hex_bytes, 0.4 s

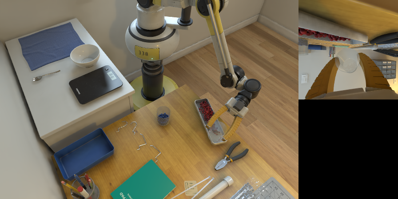R 262 795 437, -67 26 -69, 74 23 -63, 60. Camera 868, -2 79 61, 100 2 0

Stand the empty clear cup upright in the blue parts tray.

78179C83380C8238208B1
